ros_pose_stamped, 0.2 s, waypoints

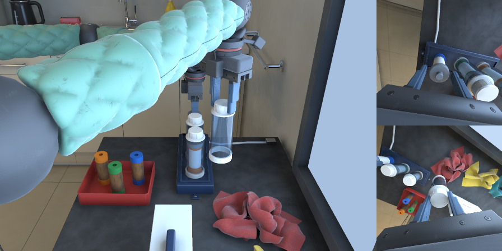R 887 -21 1104, 0 0 -100, 60 -80 0, 41. L 857 284 931, 0 0 -100, -9 -100 0, 60. Camera 743 -679 1416, 8 87 -48, 100 -9 0
right_pose: {position: {x: 0.8866, y: -0.0209, z: 1.1043}, orientation: {x: 0.949, y: 0.314, z: 0.000, w: 0.000}}
right_gripper: {position: 0.0407}
left_pose: {position: {x: 0.8565, y: 0.2839, z: 0.9311}, orientation: {x: 0.999, y: -0.047, z: 0.000, w: 0.001}}
left_gripper: {position: 0.0595}

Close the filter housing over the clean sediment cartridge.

right_pose: {position: {x: 0.8867, y: -0.0209, z: 1.1044}, orientation: {x: 0.949, y: 0.314, z: 0.000, w: 0.001}}
right_gripper: {position: 0.0309}
left_pose: {position: {x: 0.8565, y: 0.2838, z: 0.9311}, orientation: {x: 0.999, y: -0.047, z: 0.001, w: 0.001}}
left_gripper: {position: 0.0605}
